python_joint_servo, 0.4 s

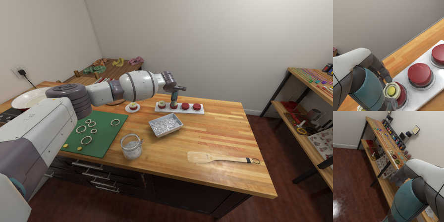R joints 125 102 -82 129 69 -102 65, 422 -585 1307, 0 0 -100, 69 -72 0, 119, tips 21 -14 152, 30 130 154, 6 130 155. L joints 89 31 -86 76 50 -58 53, 887 115 963, -1 0 -100, -100 4 1, 36, tips 21 -29 154, 30 -87 155, 6 -82 154. Torso joints 539. Base. Head 12 41. Camera 148 17 1525, 74 15 -66, 20 -98 0
right.servo_j([2.178, 1.777, -1.429, 2.254, 1.205, -1.786, 1.129])
right.gripper.move(0.119)
right.move_thumb(0.021, -0.014, 0.152)
right.move_index(0.030, 0.130, 0.154)
right.move_middle(0.006, 0.130, 0.155)
left.servo_j([1.546, 0.543, -1.503, 1.334, 0.870, -1.021, 0.931])
left.gripper.move(0.036)
left.move_thumb(0.021, -0.029, 0.154)
left.move_index(0.030, -0.087, 0.155)
left.move_middle(0.006, -0.082, 0.154)
torso.move(0.539)
base.move(0.000, 0.000, 0.000)
head.move(0.202, 0.720)

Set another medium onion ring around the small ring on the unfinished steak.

left.servo_j([1.544, 0.543, -1.503, 1.329, 0.872, -1.018, 0.927])
left.gripper.move(0.020)
left.move_thumb(0.022, -0.032, 0.153)
left.move_index(0.030, -0.085, 0.154)
left.move_middle(0.006, -0.081, 0.154)
